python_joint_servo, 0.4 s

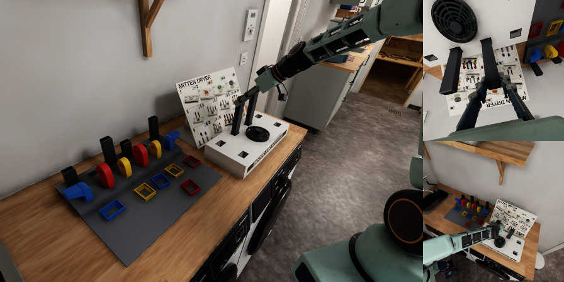R joints 23 28 24 98 30 27 -63, 677 61 240, 53 36 -76, -57 82 -1, 33. Torso joints 425. Base. Camera -52 450 604, 76 -29 -58, -29 -95 9
arm.servo_j([0.398, 0.494, 0.417, 1.704, 0.519, 0.467, -1.096])
arm.gripper.move(0.033)
torso.move(0.425)
base.move(0.000, 0.000, 0.000)

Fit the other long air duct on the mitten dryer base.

arm.servo_j([0.400, 0.520, 0.422, 1.713, 0.519, 0.439, -1.112])
arm.gripper.move(0.001)
